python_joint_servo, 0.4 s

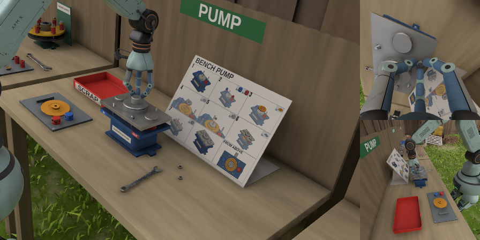R joints 2 26 94 -4 56 8, 500 -32 149, -5 -6 -100, 99 -13 -5, 16, tips 0 -16 146, 14 8 147, -14 8 146. Torso joints 287. Base. Camera -324 -1022 758, 64 60 -48, 73 -68 12
arm.servo_j([0.030, 0.454, 1.637, -0.074, 0.981, 0.144])
arm.gripper.move(0.016)
arm.move_thumb(0.000, -0.016, 0.146)
arm.move_index(0.014, 0.008, 0.147)
arm.move_middle(-0.014, 0.008, 0.146)
torso.move(0.287)
base.move(0.000, 0.000, 0.000)

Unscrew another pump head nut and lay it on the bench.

arm.servo_j([0.031, 0.462, 1.646, -0.076, 0.965, 0.185])
arm.move_thumb(0.000, -0.016, 0.147)
arm.move_middle(-0.014, 0.008, 0.147)
